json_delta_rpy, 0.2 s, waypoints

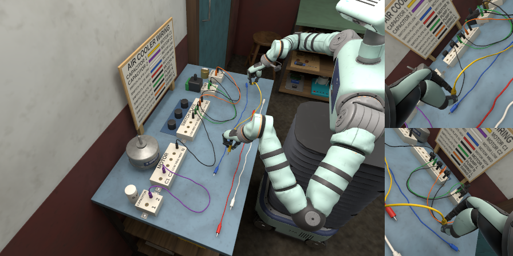R 431 -160 871, -6 3 -100, 99 16 -6, 1, tips 9 29 104, 13 47 106, 6 37 53. L 432 276 870, -4 -3 -100, -99 16 3, 1, tips 13 -31 104, 13 -51 105, 6 -38 54. Base. Camera 361 841 1581, 25 -63 -74, -93 -36 -2

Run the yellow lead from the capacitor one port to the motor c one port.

{"right": {"position": {"x": 13.8, "y": 43.8, "z": 18.7}, "rotation": {"roll": 7.6, "pitch": -3.2, "yaw": 0.8}, "grip": 0.00, "thumb": {"thumb_x": 3.9, "thumb_y": 14.4, "thumb_z": -4.8}, "index": {"index_x": 3.0, "index_y": -17.0, "index_z": -6.0}, "middle": {"middle_x": 0.0, "middle_y": 0.0, "middle_z": -0.1}}, "left": {"position": {"x": 13.0, "y": -6.8, "z": 18.6}, "rotation": {"roll": -7.9, "pitch": -3.9, "yaw": -0.7}, "grip": 0.00, "thumb": {"thumb_x": 1.0, "thumb_y": -9.0, "thumb_z": -3.0}, "index": {"index_x": 2.0, "index_y": 10.0, "index_z": -3.0}, "middle": {"middle_x": 0.1, "middle_y": 0.0, "middle_z": -1.1}}, "base": {"forward": 0.0, "left": -0.1, "turn_left": 0.0}}
